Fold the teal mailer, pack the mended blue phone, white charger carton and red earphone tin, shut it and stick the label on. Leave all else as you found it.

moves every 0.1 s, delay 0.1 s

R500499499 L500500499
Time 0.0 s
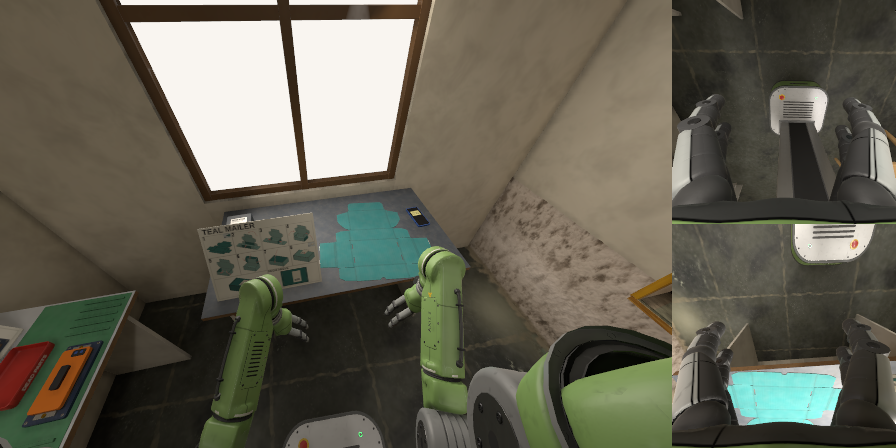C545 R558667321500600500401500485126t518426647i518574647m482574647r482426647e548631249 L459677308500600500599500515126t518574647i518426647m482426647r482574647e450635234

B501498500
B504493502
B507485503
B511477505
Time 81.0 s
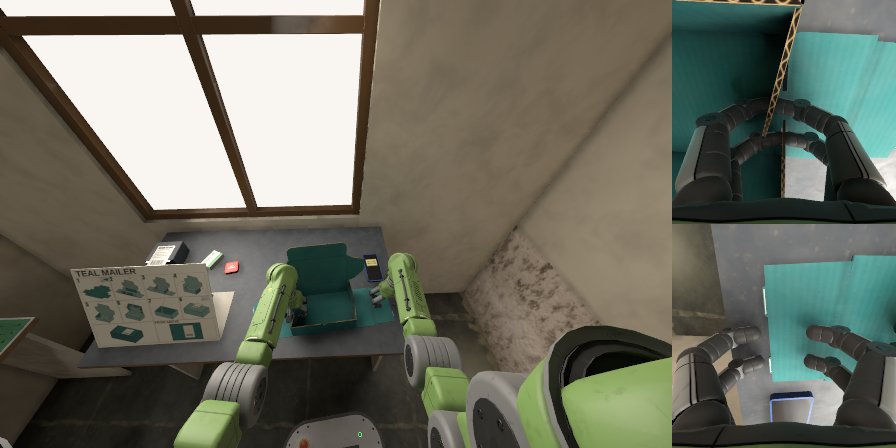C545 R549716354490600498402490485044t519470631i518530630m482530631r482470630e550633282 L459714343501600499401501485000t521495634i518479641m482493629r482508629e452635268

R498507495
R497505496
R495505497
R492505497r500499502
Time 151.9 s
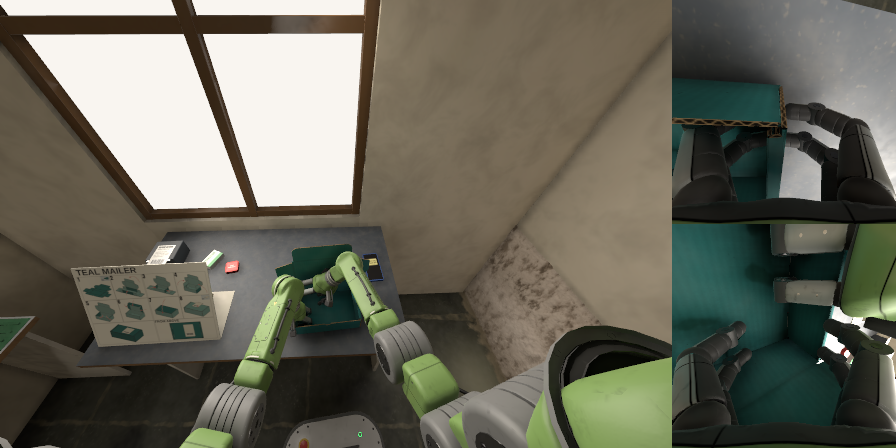C545 R474702354441581498420441485086t518450647i518552646m482549647r482451647e535629286 L461715333495600500402495482009t518507626i518482629m482480629r482501629e454634260

hold
Ri500460496
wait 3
R502513496
R501505496
R501500496
R501498496m500483498
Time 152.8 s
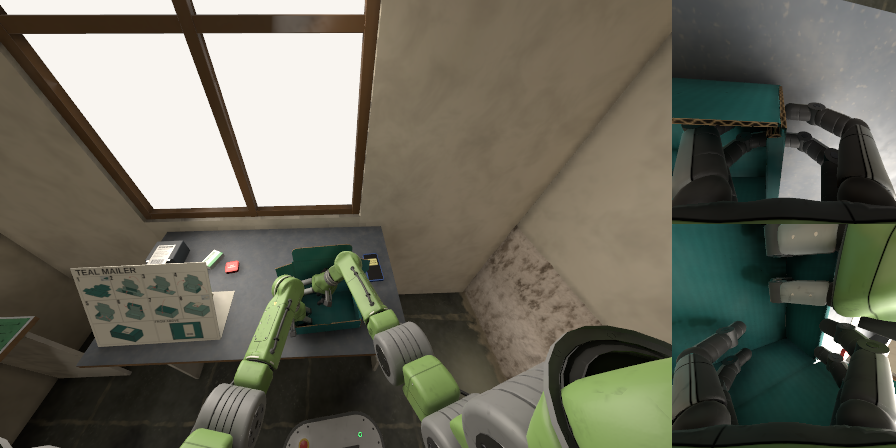C545 R474700352444583498418444487077t518450647i518544647m482525645r482450647e535628284 L462715332495600499402495483010t518507626i518481629m482479629r482500629e454634258

R499497496i500469495m500517502
R498500496i500477496m500525502
Ri500494499m500523501
Ri500524503m500515500
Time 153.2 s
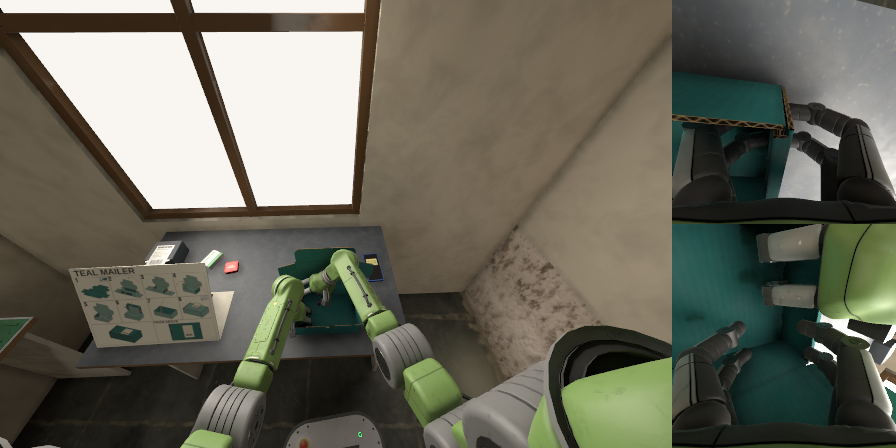C545 R473699351446584498416447487051t518450647i518517644m482538647r482450647e534627283 L461714331495600499402495483009t518507626i518482628m482478629r482500629e454634257

Ri500530503 L500501498
Ri500524501m500503500
Ri500515500
R501499498500501500500t500499500i500513500m500501500r500499500 Li500504498
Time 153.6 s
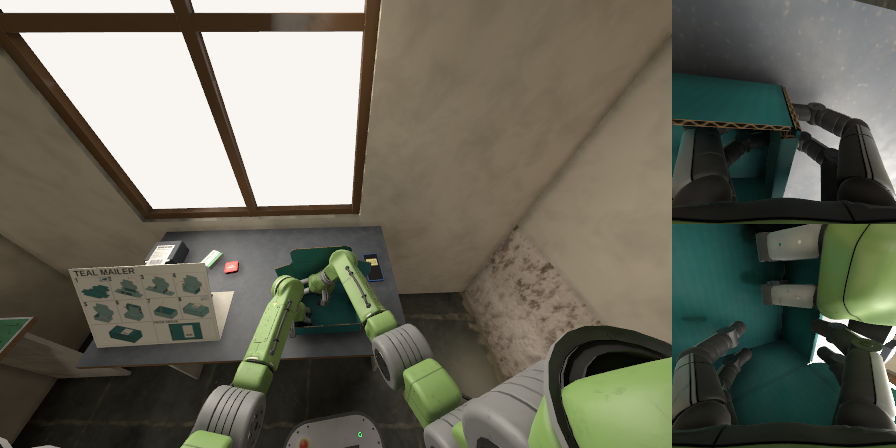C545 R473699351447585498416447487076t518450647i518542647m482550647r482450647e534627282 L461714331495600499402495483008t518507626i518483628m482479629r482500629e454634257

R505495498500505500500m500502500r500498500
R508492497500507500500i500503500
R504494497500505500500i500499500m500501500
R498499498
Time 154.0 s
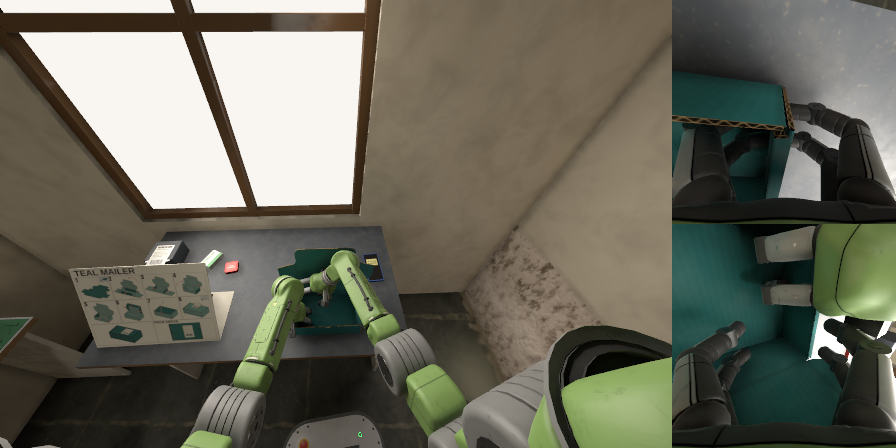C545 R475697350447585501415447493087t518449647i518553647m482551647r482449647e536628279 L461715331495600499402495483008t518507626i518483628m482478629r482500629e454634257

R496503499
R498503500
hold
R500501499
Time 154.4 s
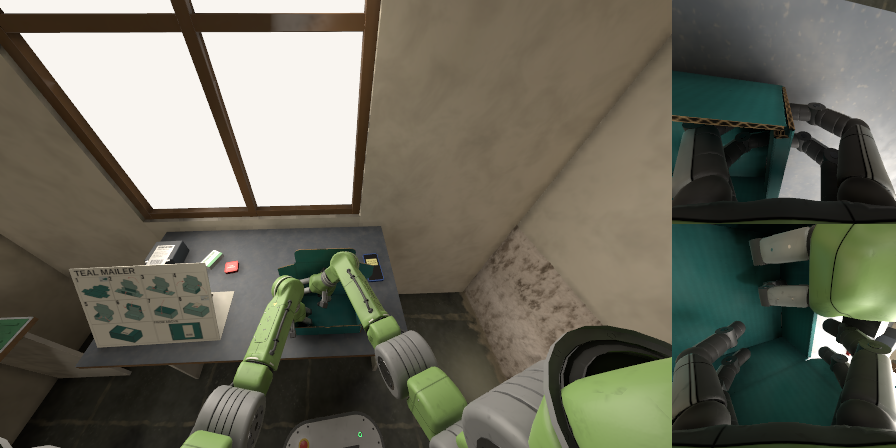C545 R474697350447585502415447493086t518449647i518551647m482551647r482449647e535628279 L461715331495600499402495483008t518507626i518483628m482478629r482500629e454634257

R500500499
hold
hold
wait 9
R501502499
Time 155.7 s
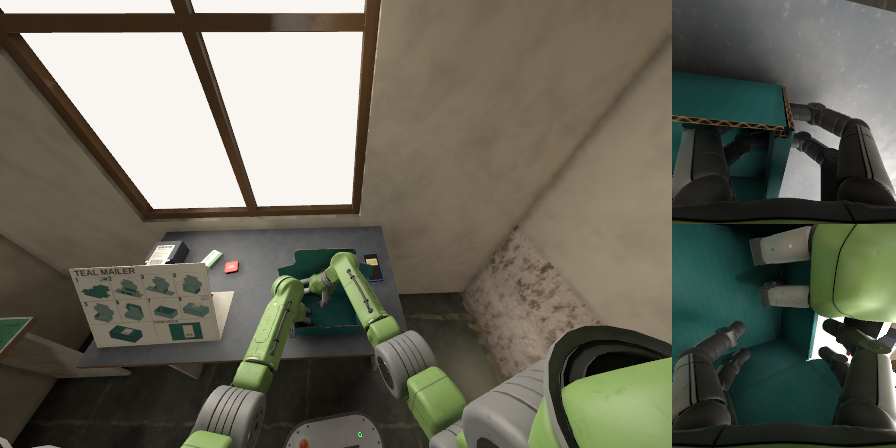C545 R474698350447585502415447493086t518449647i518551647m482551647r482449647e535628279 L461715331495600499402495483008t518507626i518483628m482478629r482500629e454634257

R501505499
R501506499
R501505499
R502505499
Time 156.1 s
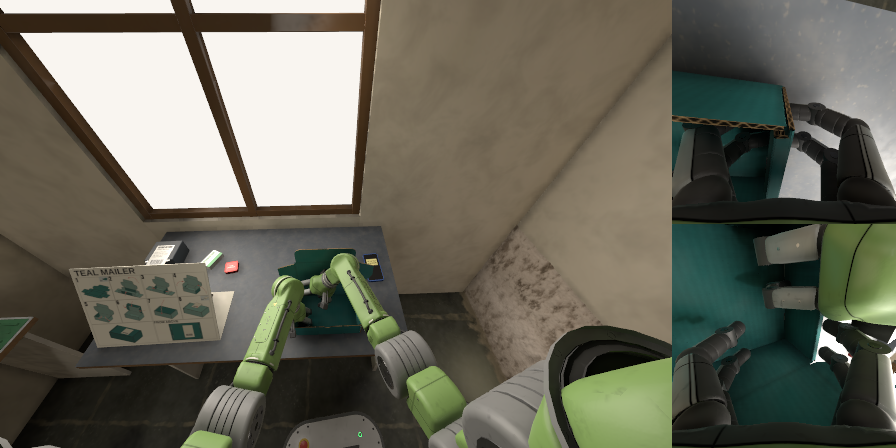C545 R474700350447585502415447493086t518449647i518551647m482551647r482449647e535629279 L461715331495600499402495483008t518507626i518483628m482478629r482500629e454634257

R503506499
R503507499
R503508499
R503509498
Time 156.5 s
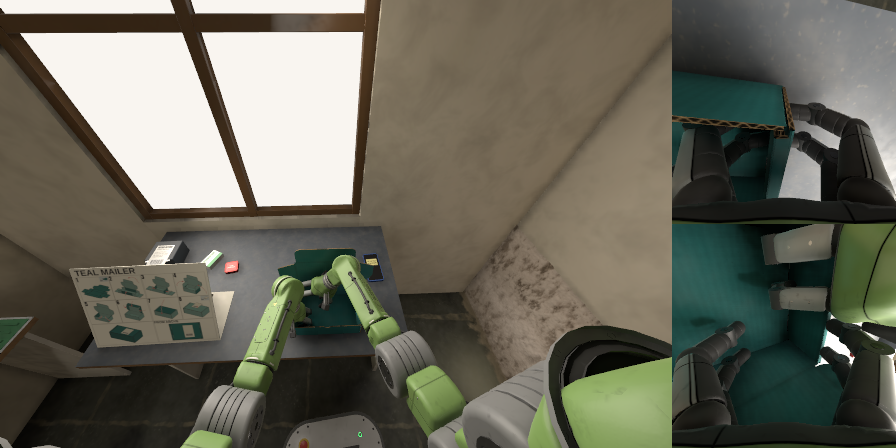C545 R475702351446584502416446493091t518449647i518557646m482555646r482449647e535629280 L461715331495600499402495483008t518507626i518483628m482478629r482500629e454634258

R503510498i500493501
R503511498i500491501m500494501
R503512498i500488501m500492501
R503513497i500486502m500490501
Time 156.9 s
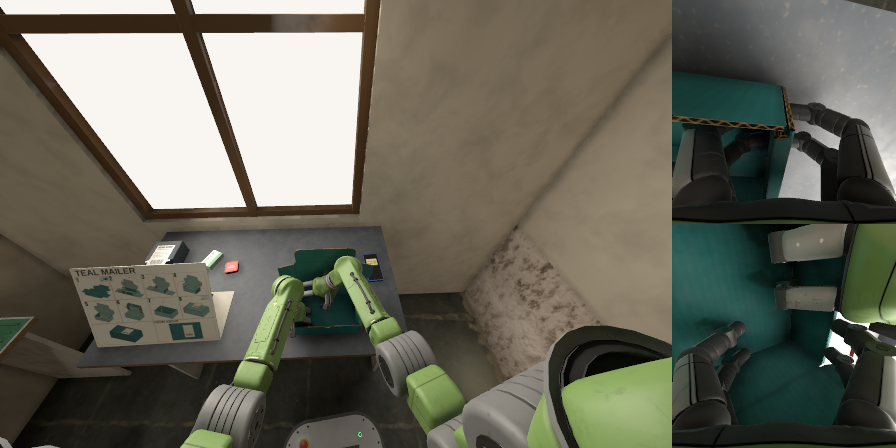C545 R475703352444583502417445492096t518449647i518561645m482559645r482449647e536630281 L461715332495600499402495483008t518507626i518483628m482478629r482500629e454634258

R503514497i500483502m500488502
R503514497i500480503m500485502
Ri500478503m500483502
Ri500475503m500481502
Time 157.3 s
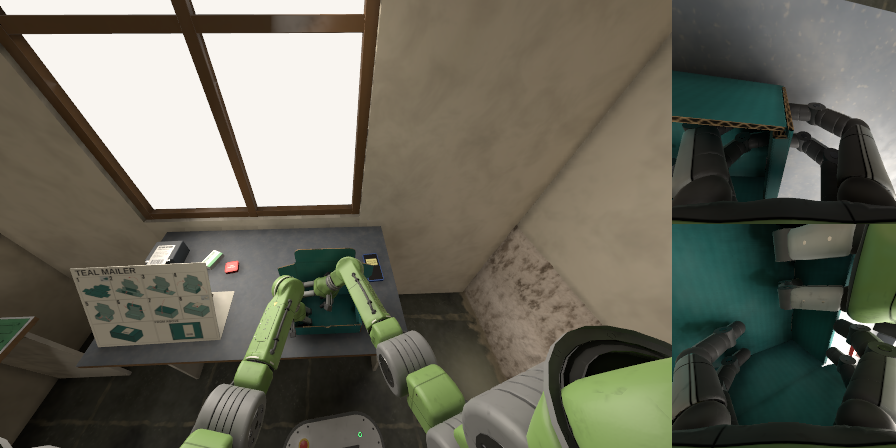C545 R476703352443582502418443492097t518449647i518562644m482560645r482449647e536630281 L461715332495600499402495483008t518507626i518483628m482478629r482500629e454634259

R501513497499501495500i500473503m500480502
Ri500471503m500478502
R502513496i500469502m500477502
Ri500468502m500477502
Ri500467502m500476502
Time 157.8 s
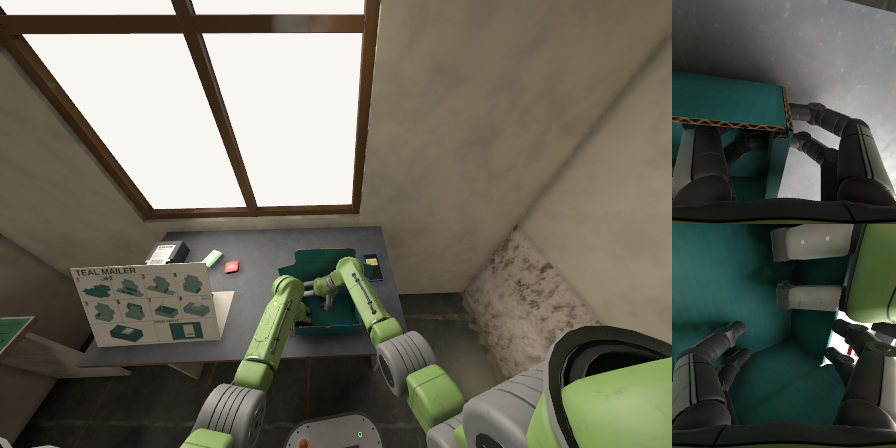C545 R475703352443582503418443492094t518449647i518559645m482557646r482449647e536630281 L461715332495600499402495483008t518507626i518483628m482478629r482500629e454634259

Ri500466501m500476501
Ri500465501m500475501
Ri500465500m500475501
Ri500464500
Ri500463499m500475500
